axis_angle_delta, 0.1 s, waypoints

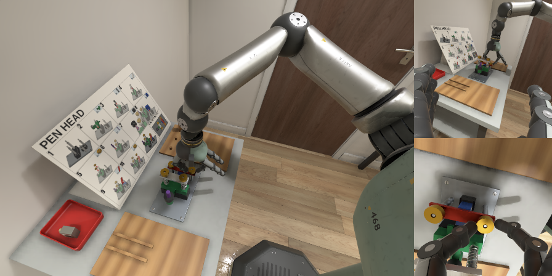R 549 -172 84, 1 1 -100, -95 -30 -2, 23, tips 0 -17 143, 23 103 128, 0 24 146, -23 104 128. L 445 313 225, 34 -94 -7, -94 -35 6, 126, tips 0 76 145, 23 -74 147, 0 -74 147, -23 -74 147. Base. Camera 435 167 642, 14 -65 -74, -96 -27 7

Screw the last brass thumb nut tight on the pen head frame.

right position: -0.1 -0.1 1.7; rotation: 0.08 -0.03 -1.00 0.1; gripper: 5.5; thumb: 0.0 -2.1 0.1; index: 0.0 -0.1 0.1; middle: 0.0 1.3 0.0; ring: 0.0 -0.1 0.1
left position: 0.0 -0.1 0.0; rotation: 0.10 -0.02 -0.99 0.9
base: 0.0 0.0 0.0
